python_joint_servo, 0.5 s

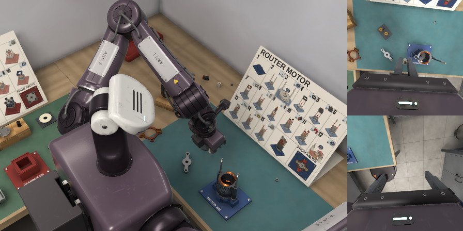R joints 4 141 -7 97 -81 50 96, 368 -492 338, 0 0 -100, 0 -100 0, 110. L joints 129 23 -109 126 -71 12 14, 399 53 187, 26 2 -96, 5 -100 0, 12. Torso joints 736. Base. Camera -169 -537 1269, 38 53 -75, 81 -59 0
right.servo_j([0.074, 2.466, -0.126, 1.696, -1.407, 0.881, 1.679])
right.gripper.move(0.110)
left.servo_j([2.245, 0.400, -1.902, 2.194, -1.234, 0.210, 0.238])
left.gripper.move(0.012)
torso.move(0.736)
base.move(0.000, 0.000, 0.000)

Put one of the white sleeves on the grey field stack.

right.servo_j([0.074, 2.466, -0.124, 1.698, -1.407, 0.881, 1.683])
left.servo_j([2.297, 0.269, -1.854, 2.122, -1.214, 0.301, 0.316])
left.gripper.move(0.000)
